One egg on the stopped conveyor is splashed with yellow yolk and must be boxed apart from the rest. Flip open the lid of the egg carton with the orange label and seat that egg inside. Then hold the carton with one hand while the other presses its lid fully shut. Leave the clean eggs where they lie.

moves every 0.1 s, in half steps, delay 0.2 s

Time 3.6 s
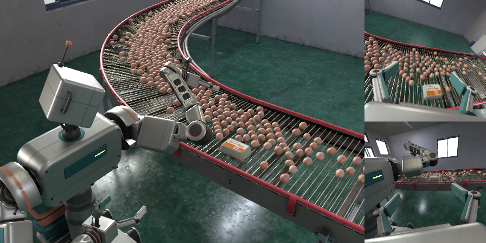C532 R446736489546509588589490455144e357790431 L529712674573550547559488420144e514720577

hold
L491486503500494502500
L477466506501486506500
L456442511500474512500
L434422515502464514500
L418410514501456516500
L407408512504452515500
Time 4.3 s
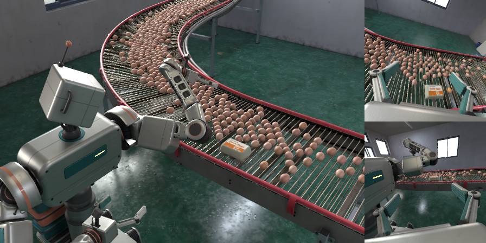C532 R446736489546509588589490455144e357790431 L525706675567552552566491425144e514719577

L399410507504450513500
L396414502504448511497
L393420498505446509500e502478523
L392424491505446507500e504482525
L391430485505446505500
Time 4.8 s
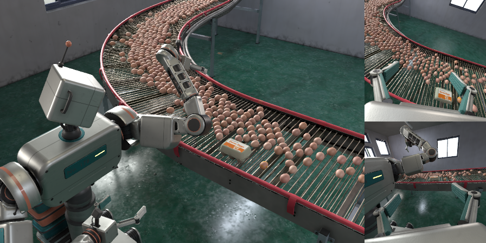C532 R446736489546509588589490455144e357790431 L507688676541557571587499450141e513711579

L390434481506448503500
L391438475506448503500
L392442469504446501500
L395448464504446501500
L398452458504446499497e504488525
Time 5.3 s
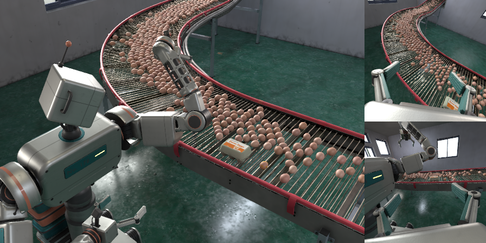C532 R446736489546509588589490455144e357790431 L485675673512555583599503484141e513707583

L401456452504448499500e504488525
L404460447504448499500e505492527
L406464443505446497500
L411468438505446497500
L416472435505446497500
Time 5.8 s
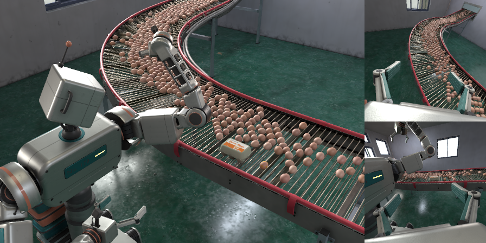C532 R446736489546509588589490455144e357790431 L465665664482552583598501520138e513704587

L421476431505448495500
L427478429505448495500e505494531
L432482425503446494500
L438486422503446494500
L445490419503446492497
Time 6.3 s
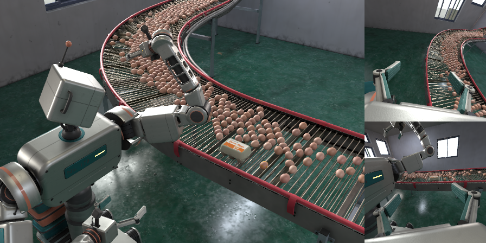C532 R446736489546509588589490455144e357790431 L448660650455551574584497554138e514702592

L451492417505448493500
L457494418505448493500
L466498417505448493500e505498541
L472500416505448493500e507504542
L478504417505446493500
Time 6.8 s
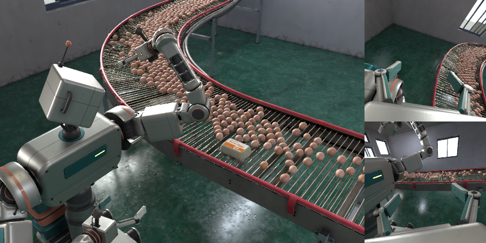C532 R446736489546509588589490455144e357790431 L438658634434552555560491580135e515702597

L484506416505446493500
L492508417505448493500
L500510419506448491500
L507512422508448491500
L513514423508448491497
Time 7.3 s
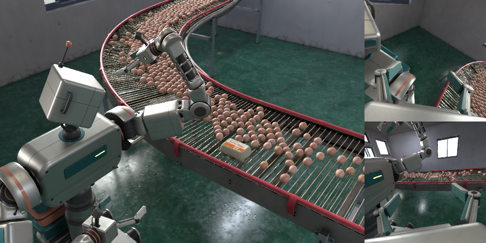C532 R446736489546509588589490455144e357790431 L434659618422553531527484595135e516702605

L519518428507448493500e503510553
L524518431507448493500
L532520434507448493500
L537522437507448493500
L542524442508448491500
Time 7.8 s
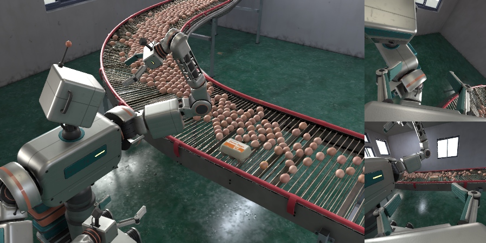C532 R446736489546509588589490455144e357790431 L437662603418557506492478597132e517704613

L548526447507448493500
L553526454507448493497
L558528459509448493500
L563530464509446493500
L566532471509446493500
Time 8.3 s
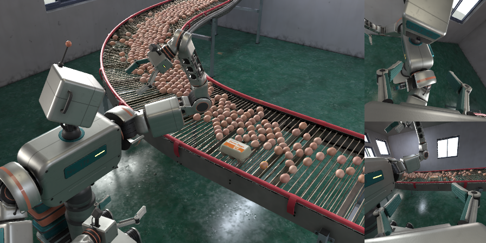C532 R446736489546509588589490455144e357790431 L446667592423560480458474587129e516707624

L569534477509448493500
L572534484509448495500
L573536490509448495500
L576538497509448495500
L577540503509448495500
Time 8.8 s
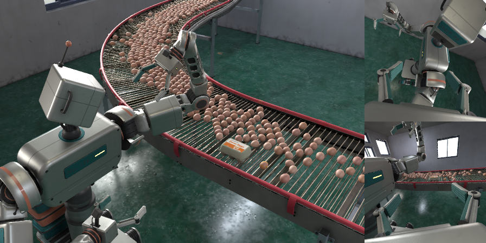C532 R446736489546509588589490455144e357790431 L460674586436565459429471564129e514710637

L580540510509448495500
L580542516509448497500
L581544524509448497500
L582548530509448497500
L583550537509448497500
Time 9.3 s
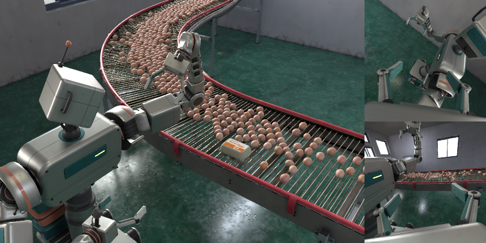C532 R446736489546509588589490455144e357790431 L475681588455569443411469533129e509715652

L586554543509446497500
L587556551509446495500
L587560560509448495500
L588564566509448495500
L589570574509448495500
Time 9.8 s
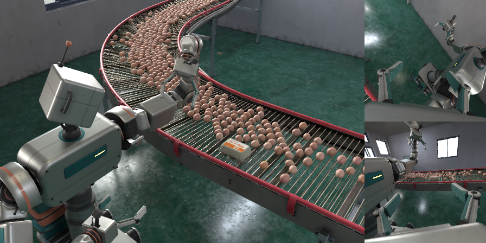C532 R446736489546509588589490455144e357790431 L492692596478572435405469498129e499721669

L590576580509448495500
L590582589511450494500e404530573
L590584593511454494500
L587588594511458494500
L583592594512460492500
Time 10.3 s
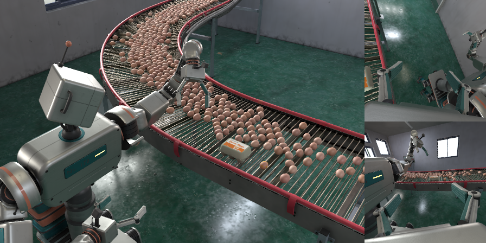C532 R446736489546509588589490455144e357790431 L510706611503576436411473464129e481727686

L579594595512464492500e416528540
L575598594512468492500e426528532
L571602591512472492500e430532527
L569606591511474494500e433528523
L566610589513476494500e444528517
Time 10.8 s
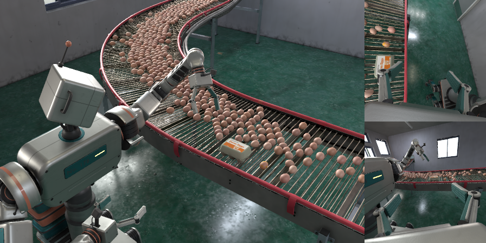C532 R446736489546509588589490455144e357790431 L527725630522580444422480441129e464733695

L562612586513478494500
L559618581514482492500
L556620577512484492500e458536507
L553624572512486492500e465538504
L550628565511488494500e469536503
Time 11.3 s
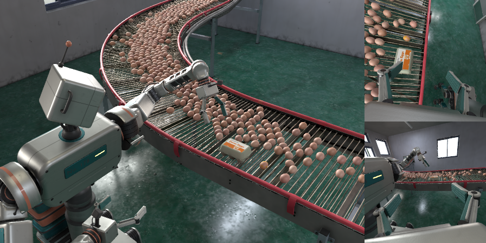C532 R446736489546509588589490455144e357790431 L540747647532583455431488429129e452738698

L546630561511490494500e471538501
L541630554511492494500e480536499
L533614544511494494500e484534497
L525592531509496495500
L515560519
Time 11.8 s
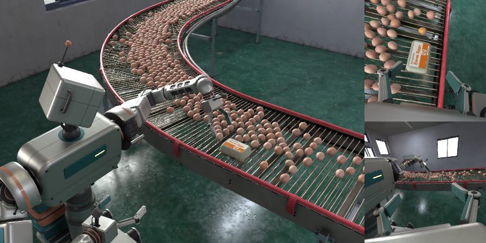C532 R446736489546509588589490455144e357790431 L549773659539584463436496423129e446746699

hold
hold
hold
L500500500
hold
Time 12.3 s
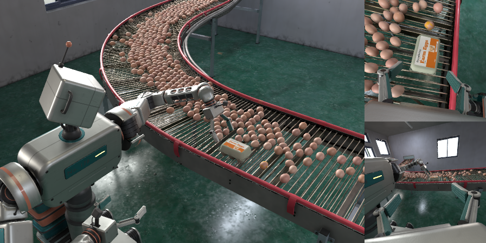C532 R446736489546509588589490455144e358790430 L552782662541585466437499423129e445749699

L500500500500500500497
L502512498
L505530497
L507546495
L509554493e501522496
L512554492
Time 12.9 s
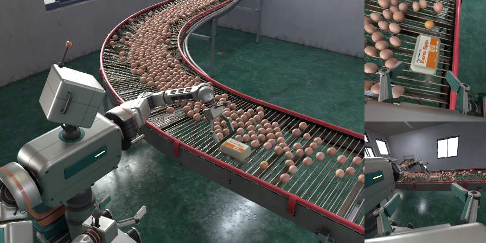C532 R446736489546509588589490455144e357790430 L552784662541585466437500423126e445750699

L514550488
L517546487
L517544485
L517540485
L517538487
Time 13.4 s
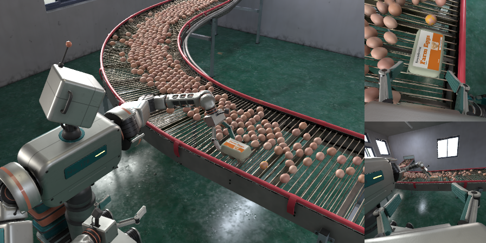C532 R446736489546509588589490455144e357790431 L554794660541585466437499423126e446753698

L514528488
L509518493
hold
L500502500500500498475
L500500500e498510498
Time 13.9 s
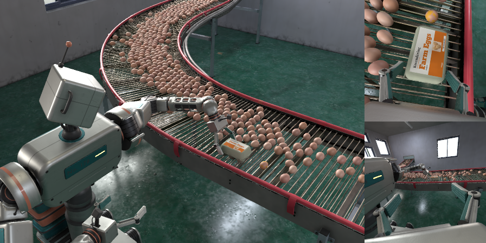C532 R446736489546509588589490455144e357790431 L557801658541585466437499423126e448754697

hold
hold
hold
hold
hold
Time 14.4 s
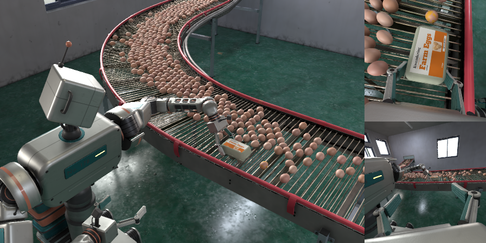C532 R446736489546509588589490455144e357790431 L557801658541585466437500423104e448755697

L500502500500500500496
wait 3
L500488500
L500466500
L500438498
L497416491500502502500e513470504
L491412472500506500500e516474503
L481416446500512500500e516480503
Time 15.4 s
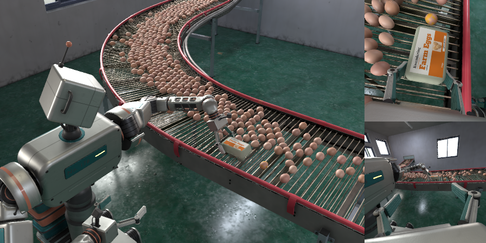C532 R446736489546509588589490455144e357790431 L557797658541585466437500423103e448754697

L468432417500518500500e518486499
L458448393500524500500e518490499
L452462376500528502500e523490498
L449468369500530500500e529488495
L448470367500530502500e536488492
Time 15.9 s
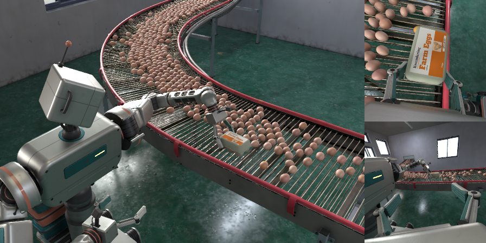C532 R446736489546509588589490455144e357790431 L553782647538585463431500428103e451749697

L446470365500530500500e542488489
L446470365498530502500e549488486
L446470365498530500500e556486481
L446470365498530502500e562478480
L446470367498530500500e570474471
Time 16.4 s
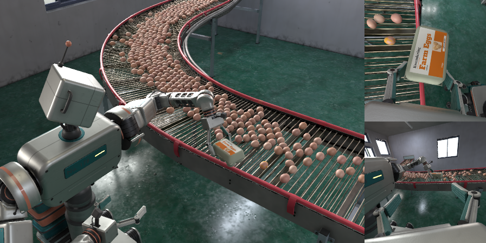C532 R446736489546509588589490455144e357790431 L543776620530585457418501443103e459747695

L446472367498530500500e574468468
L448472365498530500500e580466461
R511504498500498500500 L448470365498530500500
R527510497502496500496 L446470365500530502500
R552520491504490503500 L446470367500530502500
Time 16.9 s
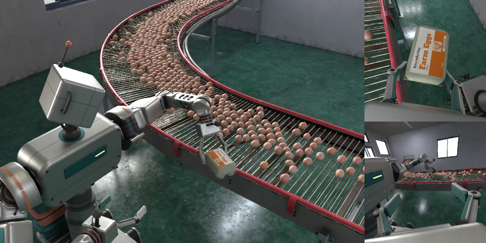C532 R446736489546509588589490455144e357790431 L533770593521585452408500461103e473742690

R577530487506486503493 L446472367498530500500
R598536484505484505500 L446472367498530500500
R611542483505482505497 L448472367498530500500
R617544482505482505500 L448470367498530502500e583438407
R619546480505480505497 L448470365498530502500e578436400
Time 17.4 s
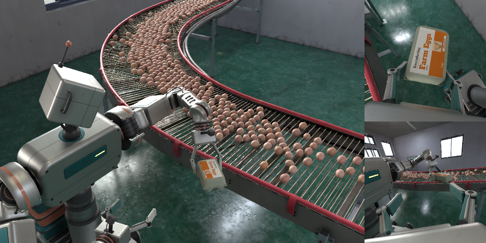C532 R457740487539507592592493461137e366788432 L522764567510585449402500481103e491731678

R619546480505480505500 L446470367498530500500e569434392
R619546482505482505500 L446470367498528500500
R613544481505484505500 L451472374498528500500
R602538483504486503500 L455474385498524500500
R584532486504488503497 L462478404498522500500
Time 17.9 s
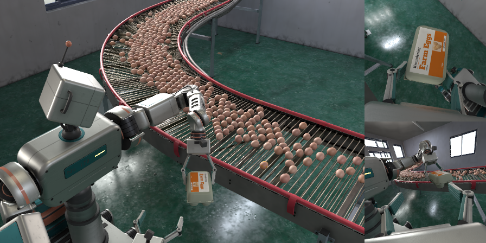C532 R480749483525504597597497475131e387777435 L512758540499585448400500501103e507718657

R563524491502492502500 L470484428498516500500
R542516493 L480488452
R523508496500498502500 L490494474498506502500
R511502498
R504500499
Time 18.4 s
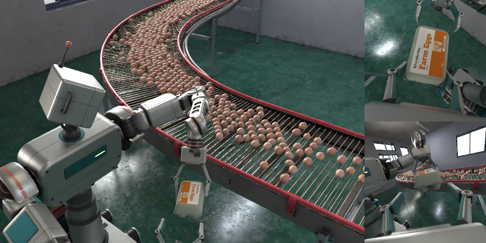C532 R496755481516501599599500484128e406760443 L505754522492585448401500515103e514711639

hold
hold
hold
R504502521
R507502542502500500497
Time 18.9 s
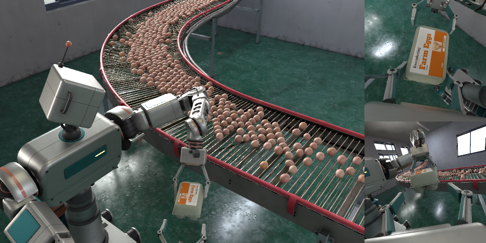C532 R498755480516502599599500484128e408757445 L504754520491585448401500516103e514711638

R508504560
R509502564
R508502560
R509502554
R508502550
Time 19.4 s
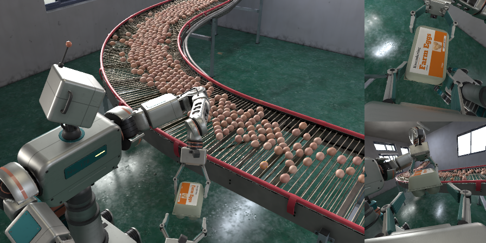C532 R499756489516501599599501484125e408761446 L504754520491585448401500516103e514711638

R507500544
R505500531
hold
hold
R500500502502500500475
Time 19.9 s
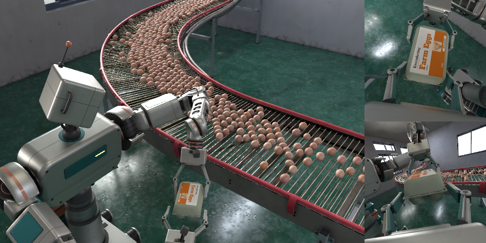C532 R500756498516501599599501484125e408766449 L504754520491585448401500516103e514711638

R500500500
hold
hold
hold
hold
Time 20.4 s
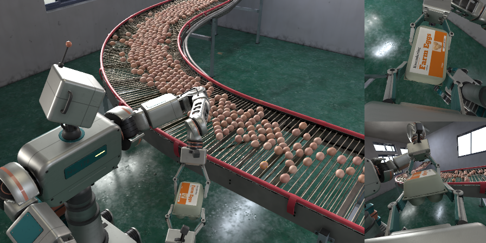C532 R501756498516500599599501484104e408766449 L504754520491585448401499516103e514711638

R500500500500500500495
hold
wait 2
L500500500500498500525
hold
hold
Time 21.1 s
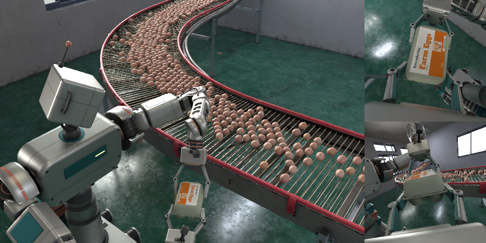C532 R501756498516500599599501484104e408766449 L504754520491585448401499516103e514711638

hold
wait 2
L500496502
L502480513
L502460523500500500497
L502438535500496500500
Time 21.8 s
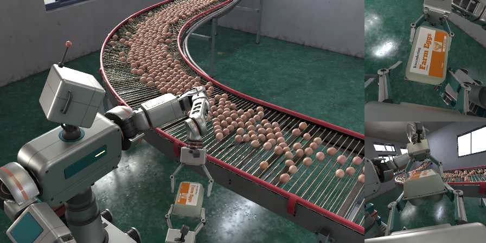C532 R501756498516500599599501484104e408766449 L504754520491585448401499516128e514711638

L497426538500488498491e481470529
L485432530498476498500
L473444518497464495484
L464462506495456495500
L462474499495452495479
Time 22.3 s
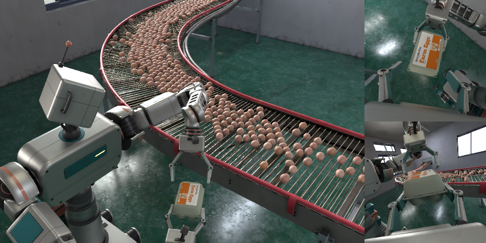C532 R501756498516500599599501484104e408766450 L503742526496584447400501508128e512707642

L460480495493452495500
L459482493493452495492
L459484491493452495500
R500500500 L461486489493450495490
L464490488491450492500
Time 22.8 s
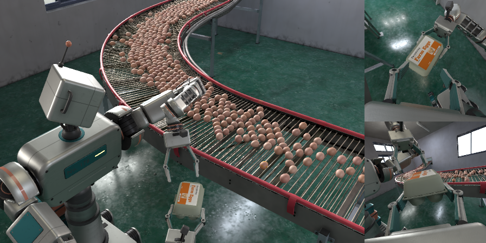C532 R501756498516500599599501484104e408766450 L496737526517582445403504475098e510701641

L464494488491450492489e483428432
L464496486491450492500
L464498486491450494487
L466502484491452494500
L467506482491452494485
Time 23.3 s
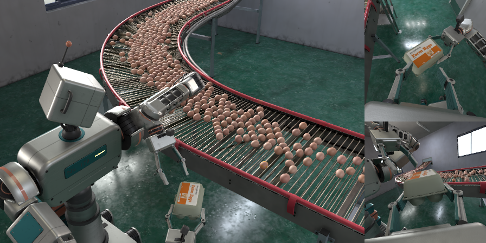C532 R501756498516500599599501484104e408766450 L488735524539578451417506444073e508688629

L469510480493452495500
L469512478493450493483
L469514478493450493500
L470516476493450493482
L470518476493450495500
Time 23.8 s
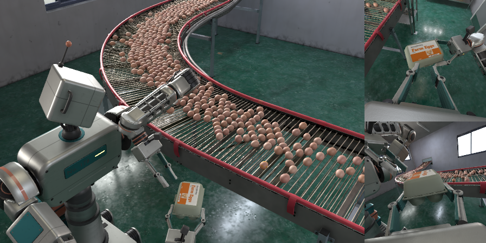C532 R501756498516500599599501484104e408766450 L482736520557573463441505419034e501675609

L472518477491452494487
L473516479493454495500
L475514481493460495500
L480512484495468495500
L486510489496478497500
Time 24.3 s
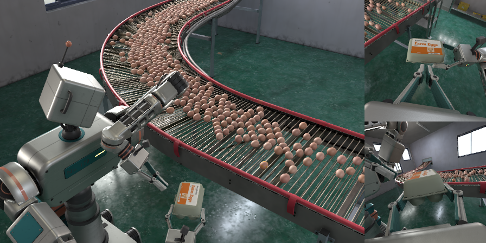C532 R501756498516500599599501484104e408766450 L476740515569569481471503404006e489667585

L493506495498488498500
L496502497498494500503
L498500500500498500503
L500500500500500500503
L500500500
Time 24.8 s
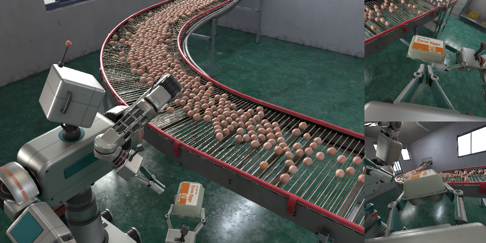C532 R501756498516500599599501484104e408766450 L474741514573568489484501401008e483666576

hold
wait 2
L500500500500500500503
L500500500500500500503
L500500500500500500495
hold
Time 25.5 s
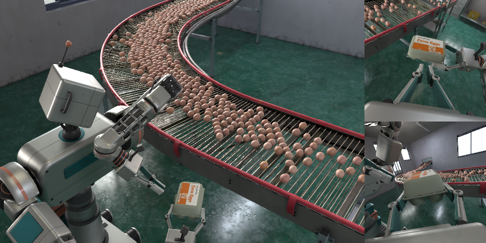C532 R501756498516500599599501484104e408766450 L474741514573568489484501401012e483666576

hold
hold
L511520498499500496500
L521542496498500489500
L532560493496500485500
L534566494496500485500
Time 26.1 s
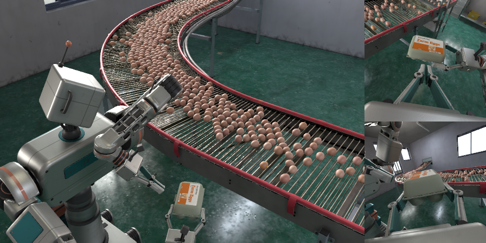C532 R501756498516500599599501484104e408766450 L474741514573567489484501401003e483666575

L532554493496500487500
L527538497498500489500
L527520497
L525508496499500496500
L523496496
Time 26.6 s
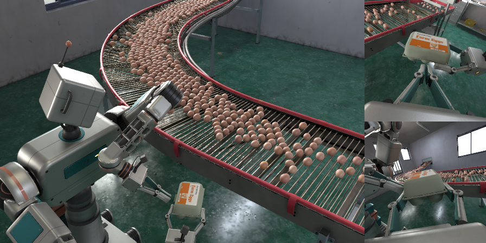C532 R501756498516500599599501484104e408766450 L480752512579560488484500401003e483671569

L519486497498500498500
L514476498
L513466498500500500500
L519454497501500506500
L529444495502500511500
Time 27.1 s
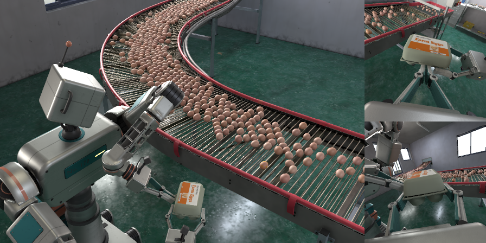C532 R501756498516500599599501484104e408766450 L485752512580558487484500401003e484670570

L550436490503500519500
L571434488504500523500
L594448486504500523500
L606466484503500519500
L602484483502500513500
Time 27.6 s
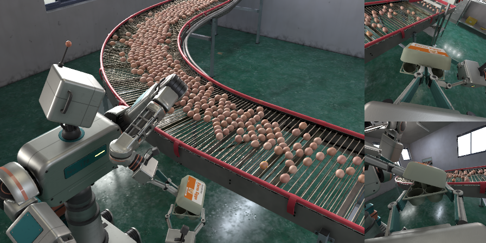C532 R500756498516500599599501484104e408766450 L492741510575565488484500401003e489668582

L590494485501500508500
L569498490
L554500493499502504500
L542504493
L531504495500500502506
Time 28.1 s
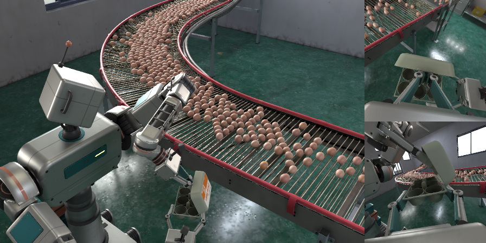C532 R501756498516500599599501484104e408766450 L510737507568572490485500401003e497673591

L504496503
L472486511500500500523
L439476526500500500500
L420470541500498500509
L429472569500492500500
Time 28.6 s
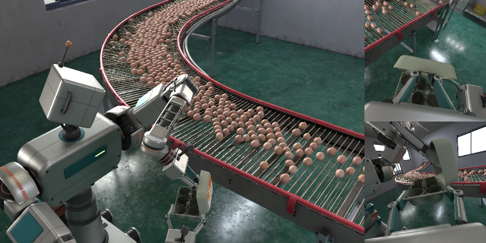C532 R501756498516500599599501484104e408766450 L515737507567574489484500401026e498674593

L450478599502484498505
L479486624502478498500
L501492638502472498504
L522504642502470498500
L539516637502468498500
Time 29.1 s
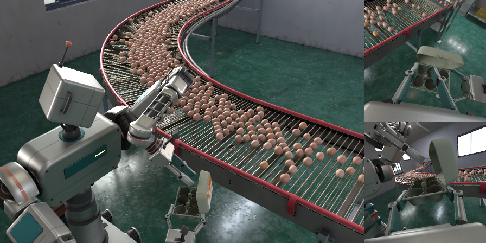C532 R500756498516500599599501484104e408766450 L503732521568573493490500401041e494668600

L559532626503470496503
L576544615503470496504
L590554603503470496500
L597560594503470496500
L600562588503472496500
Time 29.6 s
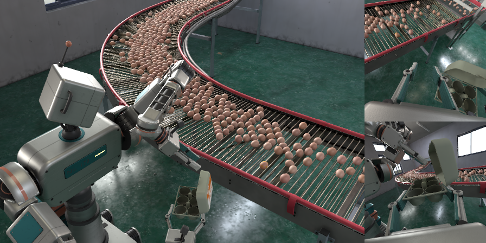C532 R500756498516500599599501484104e408766450 L511735547570571507509501400049e496670619

L601564584503472496504e533558556
L601564584503474496500
L601566584503474496500
L603566585501474496500
L603564585501472496503
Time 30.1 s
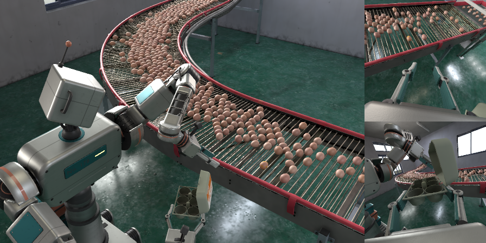C532 R500756498516500599599501484104e408766450 L530747565568570521528502404053e502680631

L603564585501472496500
L603566585503472496500
L603566585503474494500
L603566587503474494503
L603564587503474494500
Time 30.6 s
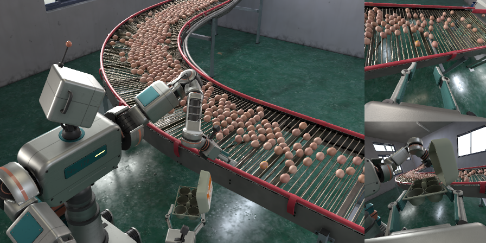C532 R501756498516500599599501484104e408766449 L550759581564569534546501411056e506691640

L603564587503474496500
L603564585501474496500
L603564587501474496504
L603564587501474494500
L601564584503474494500
